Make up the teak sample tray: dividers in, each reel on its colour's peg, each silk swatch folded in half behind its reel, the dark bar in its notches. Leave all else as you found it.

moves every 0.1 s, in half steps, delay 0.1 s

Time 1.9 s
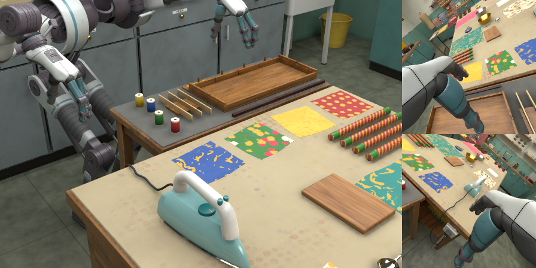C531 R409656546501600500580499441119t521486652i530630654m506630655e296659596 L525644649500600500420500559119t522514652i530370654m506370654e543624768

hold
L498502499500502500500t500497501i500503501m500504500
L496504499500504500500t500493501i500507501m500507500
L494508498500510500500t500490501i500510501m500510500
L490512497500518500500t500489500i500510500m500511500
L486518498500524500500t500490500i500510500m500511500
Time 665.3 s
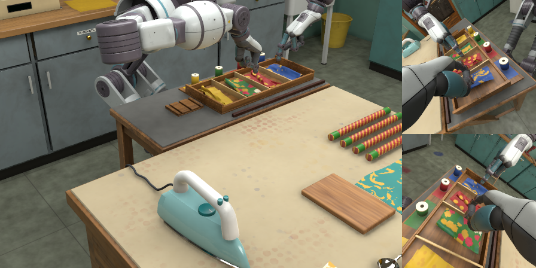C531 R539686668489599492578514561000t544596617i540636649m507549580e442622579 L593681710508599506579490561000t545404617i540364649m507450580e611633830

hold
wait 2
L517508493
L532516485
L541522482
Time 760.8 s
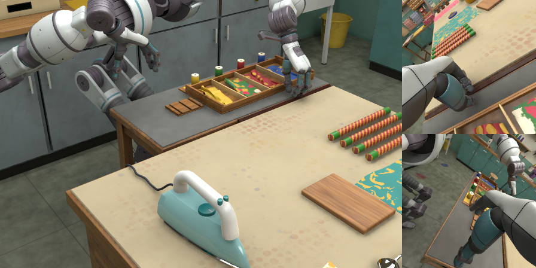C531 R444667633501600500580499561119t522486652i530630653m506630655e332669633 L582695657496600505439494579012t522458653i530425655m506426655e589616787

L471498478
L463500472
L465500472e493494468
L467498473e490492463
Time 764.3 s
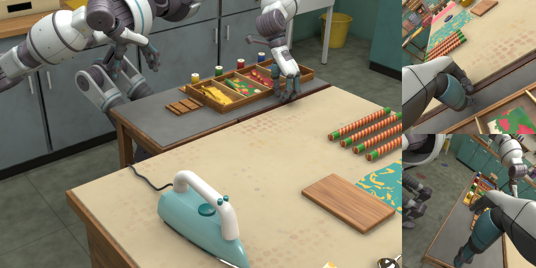C531 R444667633501600500580499561119t522486652i530630653m506630655e332669633 L571695648496600505439494579012t522458654i530426655m506425654e587615776

L510502507i500497501
L513502511
L515502511
L517502512
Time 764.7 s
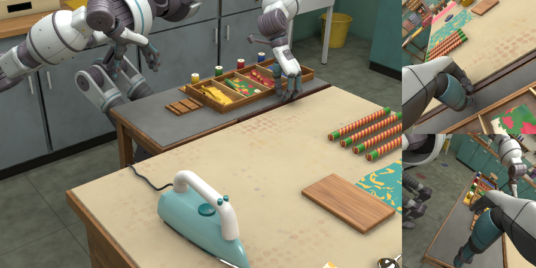C531 R444667633501600500580499561119t522486652i530630653m506630655e332669633 L573695650496600505439494579013t522458654i530425655m506425654e588616778

L517502512
L517502512
L517502512e501496511
L517502512502500501500
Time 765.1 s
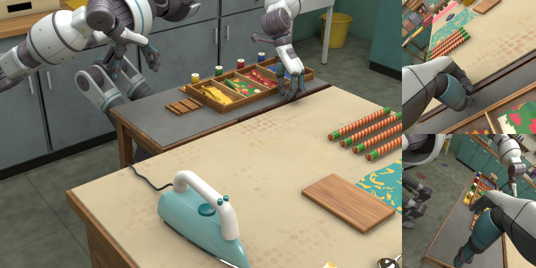C531 R444667633501600500580499561119t522486652i530630653m506630655e332669633 L577695652496600505439494579013t522458654i530425655m506425654e589616781

L517502512i500498501
L515502511i500499500
L515502511500500500500
L515502511
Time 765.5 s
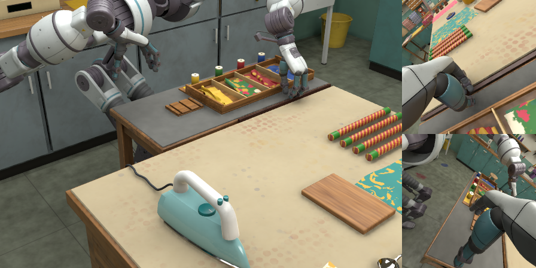C531 R444667633501600500580499561119t522486652i530630653m506630655e332669633 L580695654496600506439493579013t522458654i530425655m506425654e589616784

L510502507
hold
hold
hold
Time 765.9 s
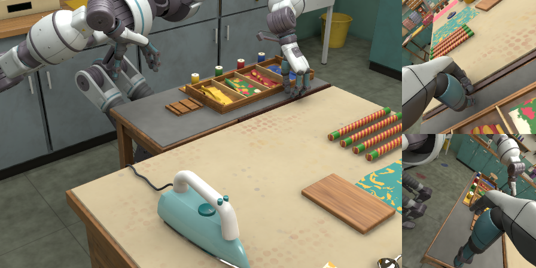C531 R444667633501600500580499561119t522486652i530630653m506630655e332669633 L581695655496600505439493579013t522458654i530425655m506425654e589617785

hold
hold
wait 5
Li500499501
hold
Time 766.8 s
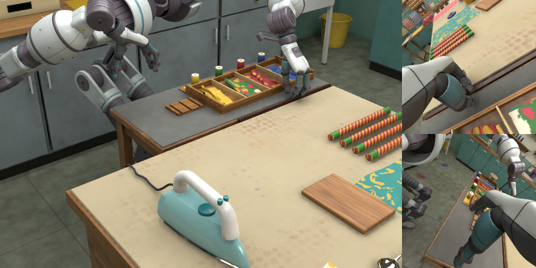C531 R444667633501600500580499561119t522486652i530630653m506630655e332669633 L581695655496600505439493579013t522458654i530425655m506425654e589617785

Li500499500
hold
hold
hold
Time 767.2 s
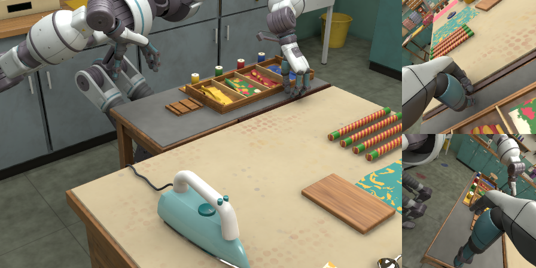C531 R444667633501600500580499561119t522486652i530630653m506630655e332669633 L581696655496600506439493579012t522458654i530426654m506425654e589617785

hold
hold
hold
hold
hold
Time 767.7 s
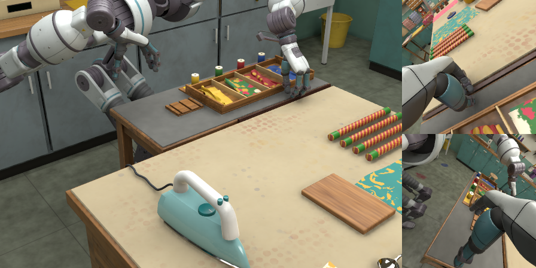C531 R444667633501600500580499561119t522486652i530630653m506630655e332669633 L581696655496600506439493579012t522458654i530426654m506425654e589617785

hold
Li500498501
hold
hold
hold
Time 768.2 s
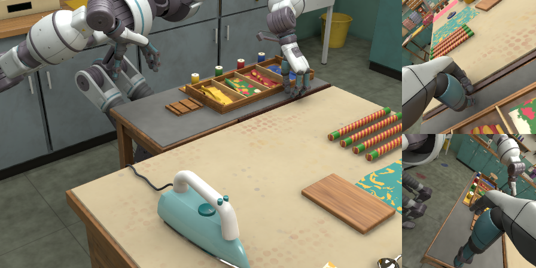C531 R444667633501600500580499561119t522486652i530630653m506630655e332669633 L581695655496600505439493579013t522458654i530425655m506425654e589617785

hold
hold
hold
hold
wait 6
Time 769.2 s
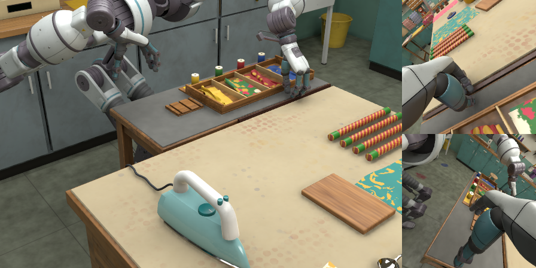C531 R444667633501600500580499561119t522486652i530630653m506630655e332669633 L581695655496600505439493579013t522458654i530426655m506425654e589617785

hold
hold
hold
hold
hold
Li500498500
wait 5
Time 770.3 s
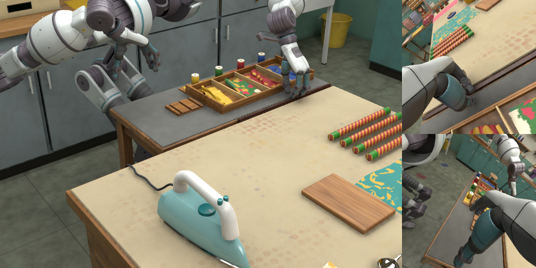C531 R444667633501600500580499561119t522486652i530630653m506630655e332669633 L581695655496600506439493579013t522458654i530425654m506425654e589617785

hold
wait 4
Li500499501
hold
hold
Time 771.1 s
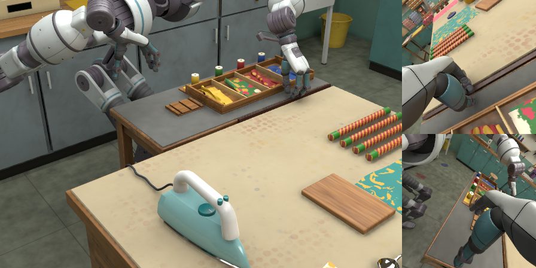C531 R444667633501600500580499561119t522486652i530630653m506630655e332669633 L581695655496600505439493579013t522458654i530426655m506425654e589617785

hold
hold
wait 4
Li500498500
hold
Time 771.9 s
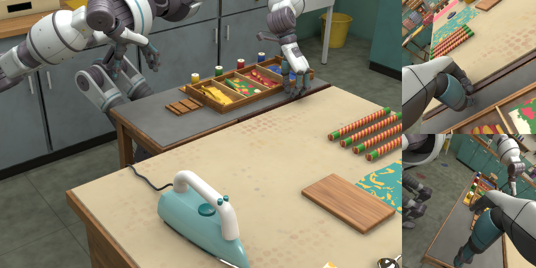C531 R444667633501600500580499561119t522486652i530630653m506630655e332669633 L581695655496600505439493579012t522458654i530426655m506425654e589617785

hold
hold
hold
hold
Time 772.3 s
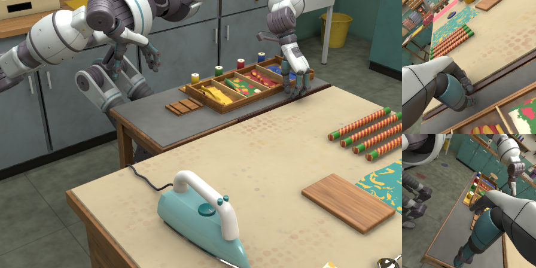C531 R444667633501600500580499561119t522486652i530630653m506630655e332669633 L581695655496600506439493579013t522458654i530426654m506425654e589617785

hold
hold
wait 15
Li500499501
hold
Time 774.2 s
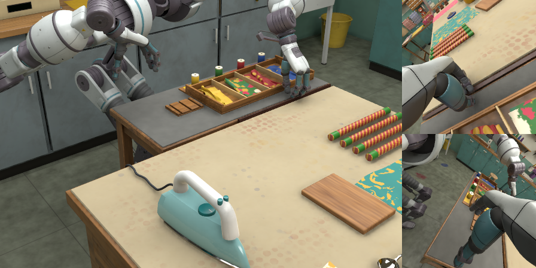C531 R444667633501600500580499561119t522486652i530630653m506630655e332669633 L581695655496600506439493579013t522458654i530425654m506425654e589617785

hold
Li500498501
hold
hold
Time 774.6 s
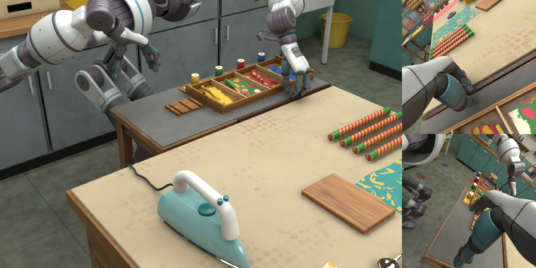C531 R444667633501600500580499561119t522486652i530630653m506630655e332669633 L581695655496600505439493579012t522458654i530426655m506425654e589617785

Li500497500
hold
hold
hold
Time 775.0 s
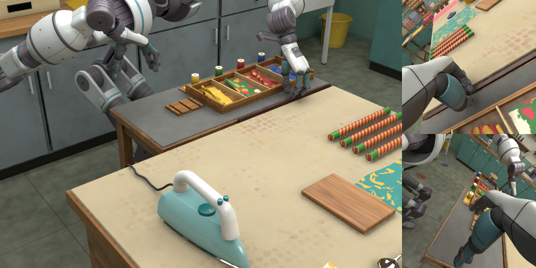C531 R444667633501600500580499561119t522486652i530630653m506630655e332669633 L581695655496600505439493579013t522458654i530426655m506425654e589617785

hold
hold
hold
R503500499
R509500497 L500496500t500504500i500494501m500497501
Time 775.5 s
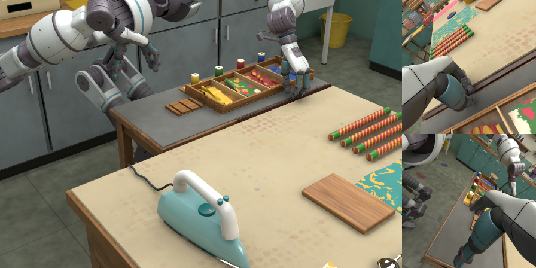C531 R444667633501600500580499561119t522486652i530630653m506630655e332669633 L581695655496600505439493579013t522458654i530425655m506425654e589617785

R519500493 L500490500t500508499i500489500m500493500
R538500485501500498500 L501488498t500510500i500487500m500490501
R555502477 L502486501t500511500i500490499m500489500
R572502472503500499500 L510478507498500499500t500509500i500494500m500491500
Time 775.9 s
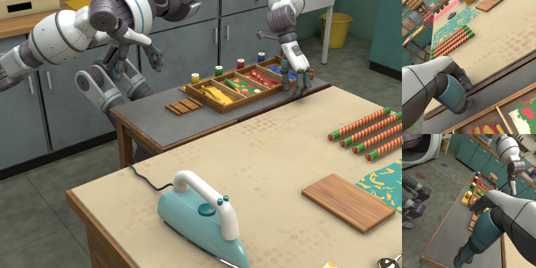C531 R449667631501600501579499561119t522486652i530630653m506630655e336665627 L581694655496600505439493579031t522467653i530413655m506417655e589616785

R581502469503500497500 L521470515495500496500e499484529
R585500468 L525466520493500496500e499484535
R584500467499500496500 L526466523493500496500e499484537
R584502467499500496500 L533470527493500496500
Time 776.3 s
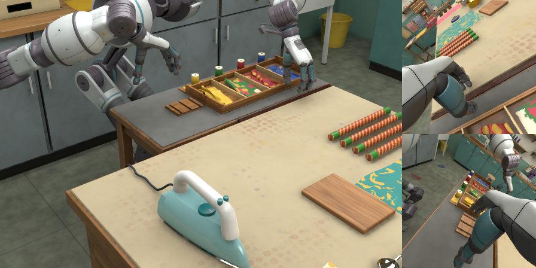C531 R466667624502600503579497561119t522486652i530630653m506630655e347656617 L585687658498600502439497579043t521474653i530410655m506410654e589613792

R584502467502500494500 L544480533492500493500
R585504470 L556490541492500493500
R586504474501500496500 L561496546490500493500e505518564
R586510481502500494500 L565500548490500493500e503514572
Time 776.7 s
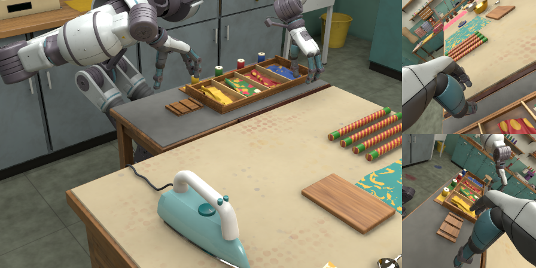C531 R483668618504600504579495561119t522486652i530630653m506630655e359647608 L595684665503600496439505579044t521474653i530410655m506410654e590615804

R584514486502500492500 L564500549490500493500e500514567
R581518494502502492500 L565500548490500493500
R582522498502502492500 L563500547490500493500
R584524501504500493500 L565500548490500493500
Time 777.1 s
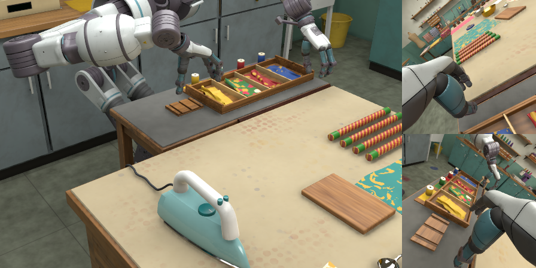C531 R500671616507600506579490560119t522486652i530630653m506630655e371641602 L608683675508599489440514579044t521474653i530410655m506410654e590619818

R583524503504500493500e560482477 L564498549490500493500e493516563
R580524504504500493500e561484479 L564498549490500493500
R580524504502500492500e563488480 L563498547490500493500
R579524502502500492500 L565498548490500493500
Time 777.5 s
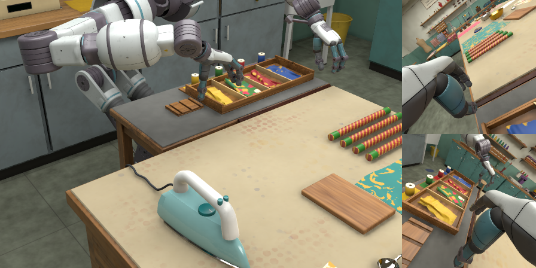C531 R517676616511599510579485560119t522486652i530630653m506630655e384636598 L622683685514597482441523577044t521474653i530410655m506410654e589623831

R577526503504500493500 L562500544490498493500
R568526504504502493500 L539502529
R558528503 L513500511
R541528502501500496500 L500498500
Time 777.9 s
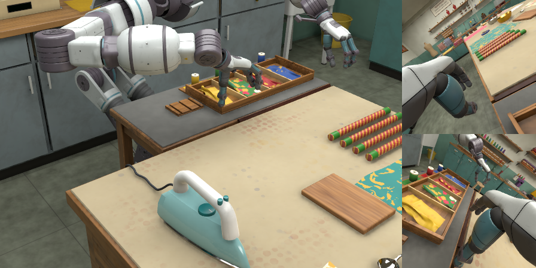C531 R533681617515598512578481559119t522486652i530630653m506630655e396635595 L632683692517596477441529576044t521474653i530410655m506410654e587626838

R527528502501500496500 L499498497501500498500
R516528503
R510524503
R505518504
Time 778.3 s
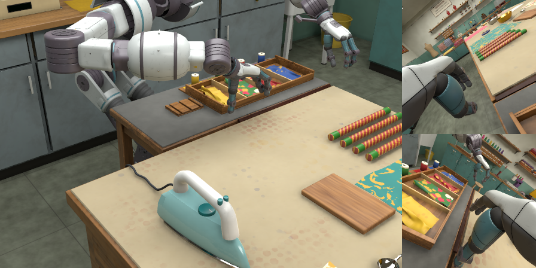C531 R538687617516598513578480559119t522486652i530630653m506630655e400635594 L632683692518596477442529576044t521474653i530410655m506410654e587626837

R503512503
hold
hold
hold
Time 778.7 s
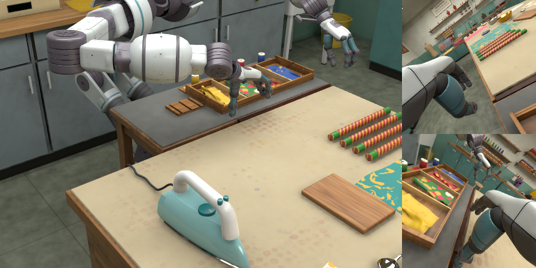C531 R539689618516598512578480559119t522486652i530630653m506630655e400636594 L632683692518596477442529576044t521474653i530410655m506410654e587626837

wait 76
R502506501
R506512502
R508516502
R508516502
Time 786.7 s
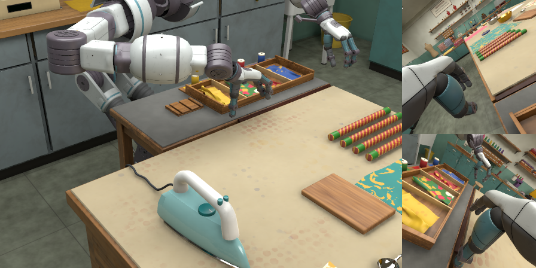C531 R539691618516598512578480559119t522486652i530630653m506630655e401636594 L632683692518596477442529576044t521474653i530410655m506410654e587626837

R508516502
R508514502
R505510504
R503508503
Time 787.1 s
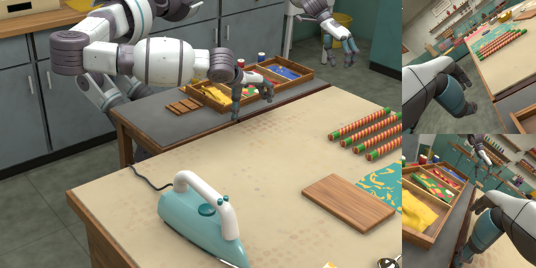C531 R541694619516598512578480559119t522486652i530630653m506630655e403636594 L632683692518596477442529576044t521474653i530410655m506410654e587626837

R503506503
R504506501
hold
hold
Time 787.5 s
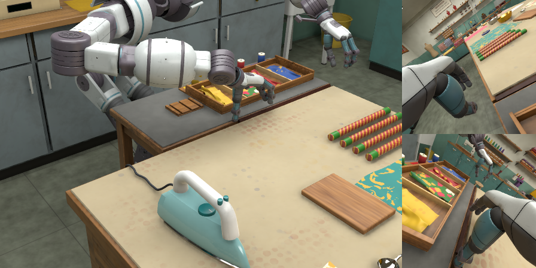C531 R541695619516598512578480559119t522486652i530630653m506630655e404636594 L632683692518596477442529576044t521474653i530410655m506410654e587626837

hold
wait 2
R503500503
R505500506
R506500506
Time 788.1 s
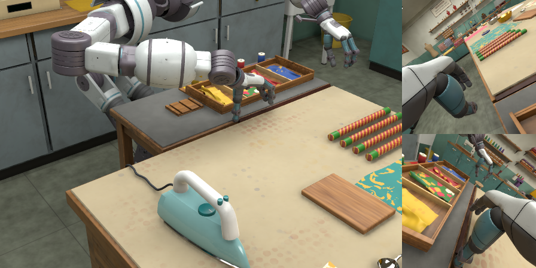C531 R542695620516598512578480559119t522486652i530630653m506630655e404636594 L632683692518596477442529576044t521474653i530410655m506410654e587626837

R508500507
R510500507
R512500510
R513500511
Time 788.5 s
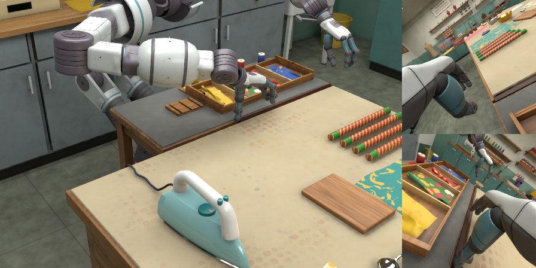C531 R544695621516598512578480559119t522486652i530630653m506630655e406636593 L632683692518596477442529576044t521474653i530410655m506410654e587626837

R515500511
R517500512
R517500514
R515500513
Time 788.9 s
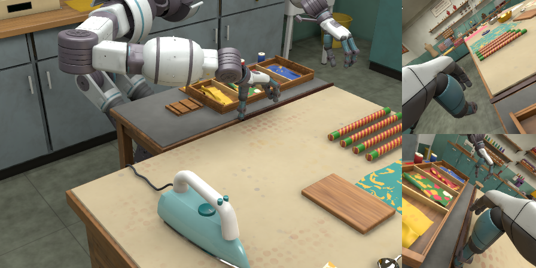C531 R547695624516598512578480559119t522486652i530630653m506630655e410635593 L632683692518596477441529576044t521474653i530410655m506410654e587626837

R515502511
R515502511
R515502513
R515500513t500501500
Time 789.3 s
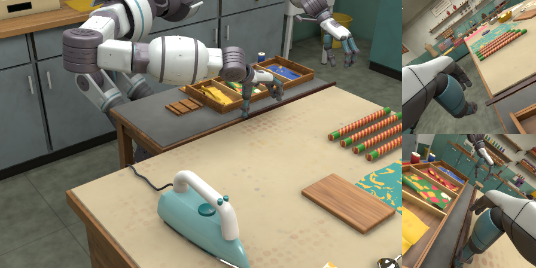C531 R550695626516598512578480559119t522485651i530630653m506630655e413634593 L632683692518596477442529576044t521474653i530410655m506410654e587626837

R515500511
R510500507e509504499
Re503508499
hold
